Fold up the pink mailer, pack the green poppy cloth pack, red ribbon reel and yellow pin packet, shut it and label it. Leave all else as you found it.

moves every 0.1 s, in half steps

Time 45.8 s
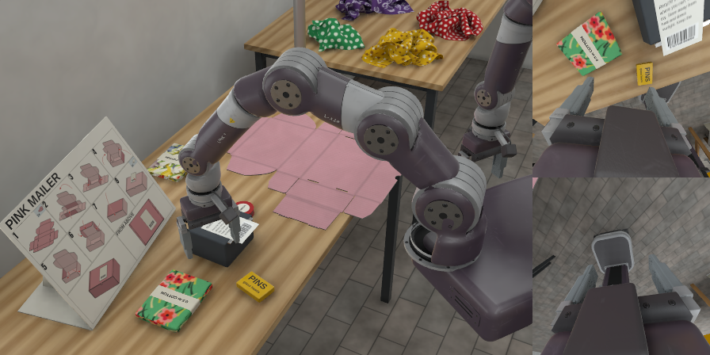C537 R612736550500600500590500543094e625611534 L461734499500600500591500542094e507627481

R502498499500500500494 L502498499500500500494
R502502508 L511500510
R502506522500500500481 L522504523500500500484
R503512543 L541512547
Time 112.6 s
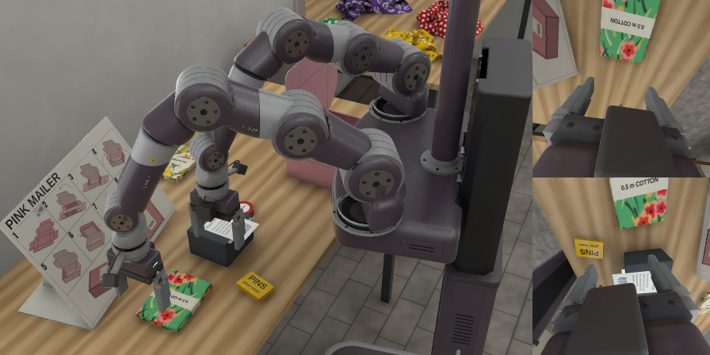C537 R463743515500600500410500544092e504633537 L428743472499600501589501455093e471630475

hold
R492512502500500500495 L501512502500500500493
R479528506500500500477 L501528502500500500475
R463548510 L499552504
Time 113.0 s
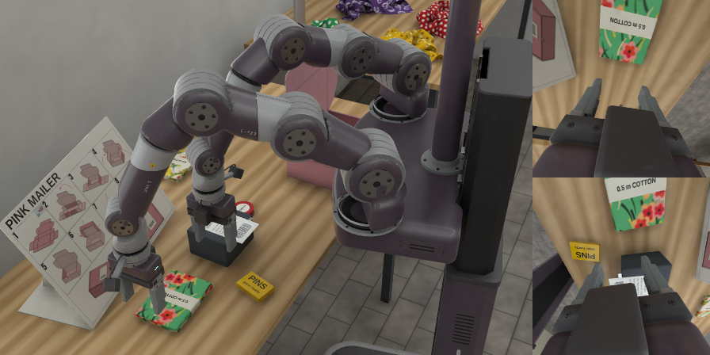C537 R461746515500600500410500544069e502637538 L428746472499600501589501455067e469632475

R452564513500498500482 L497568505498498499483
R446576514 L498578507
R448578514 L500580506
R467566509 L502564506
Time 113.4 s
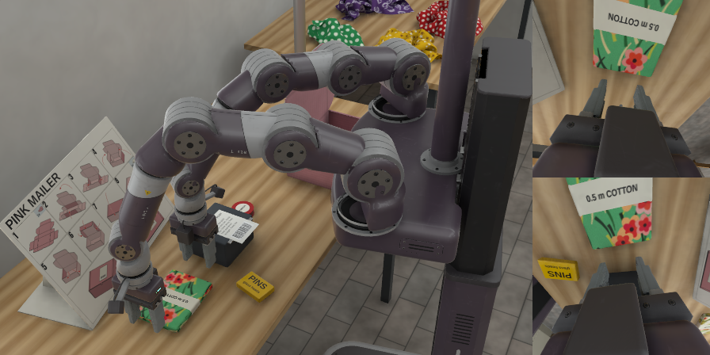C537 R449763518501600500410501543051e495655539 L427764473500600500590500456050e464645476

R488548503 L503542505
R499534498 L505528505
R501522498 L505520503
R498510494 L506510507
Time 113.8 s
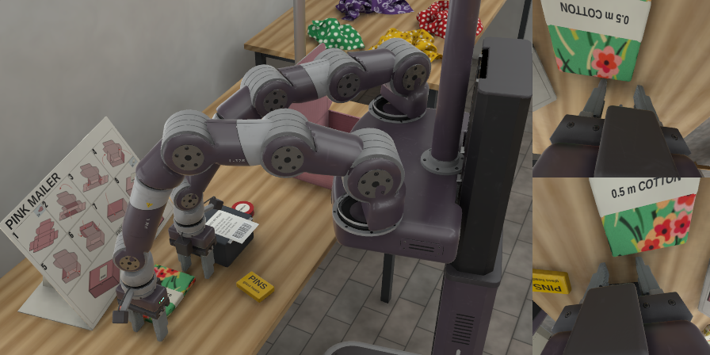C537 R448770517500600500410500543051e494664539 L427771474500600500590500456050e462652476

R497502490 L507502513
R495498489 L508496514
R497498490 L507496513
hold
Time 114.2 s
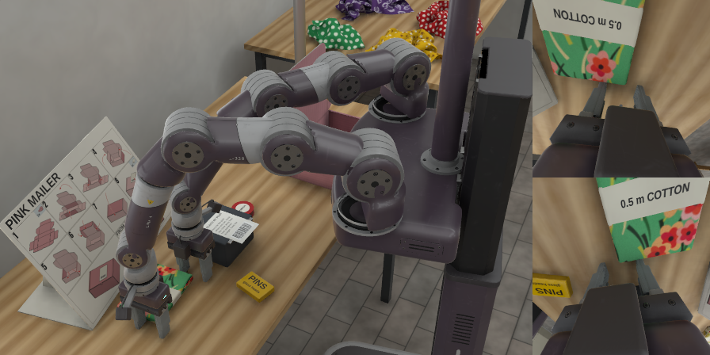C537 R447771515500600500410500544051e494666538 L428770476499600500590501456050e462651478

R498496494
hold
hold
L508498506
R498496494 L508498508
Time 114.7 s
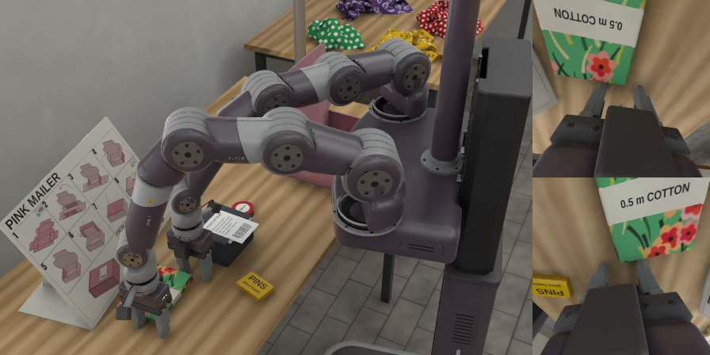C537 R447771515501600501410500544051e494666538 L428770476499600499590501457051e462651478

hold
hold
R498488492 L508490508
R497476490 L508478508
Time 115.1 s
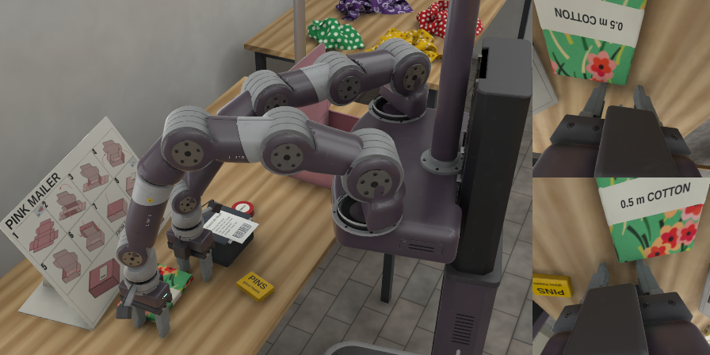C537 R448770515501600501410500544051e494666537 L428769476499600499590501457051e462651478

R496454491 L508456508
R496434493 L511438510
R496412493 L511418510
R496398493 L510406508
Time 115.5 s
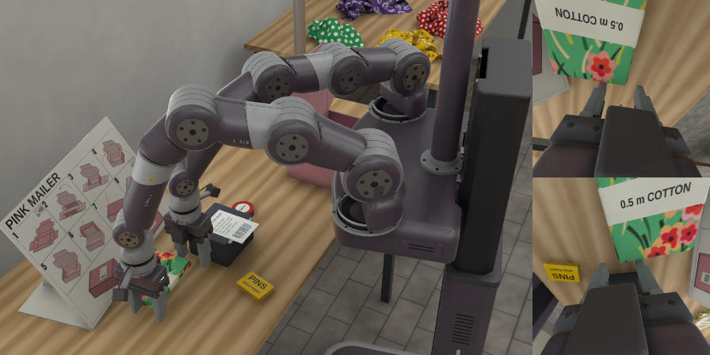C537 R448756515501600501411500545051e495656538 L428756476498600499591501458051e465641479

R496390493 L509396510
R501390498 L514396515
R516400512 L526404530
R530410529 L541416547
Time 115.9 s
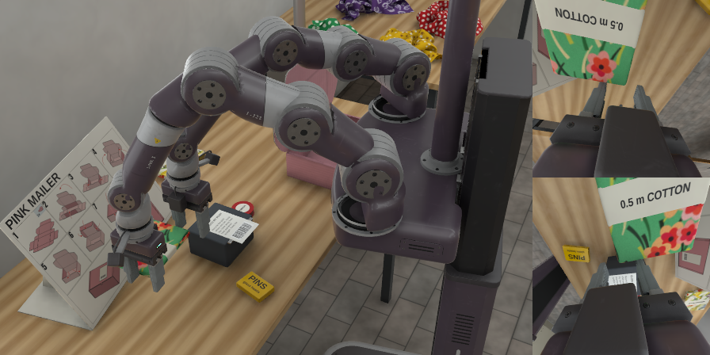C537 R450736518501600501411500545051e500639541 L430735479498600499590501457051e474625480

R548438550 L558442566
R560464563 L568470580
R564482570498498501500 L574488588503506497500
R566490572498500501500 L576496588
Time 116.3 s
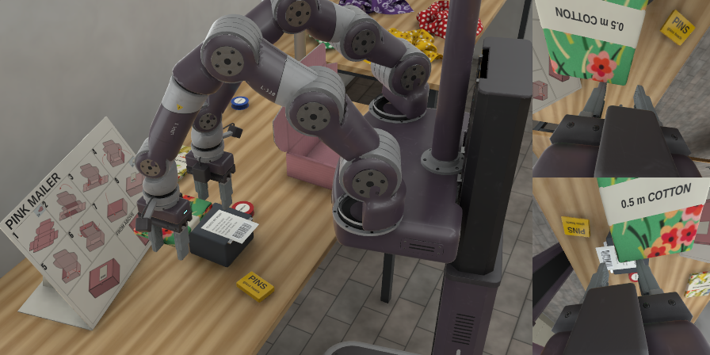C537 R463730533501600501411500545051e507623548 L443730494498600499590501457051e483615488

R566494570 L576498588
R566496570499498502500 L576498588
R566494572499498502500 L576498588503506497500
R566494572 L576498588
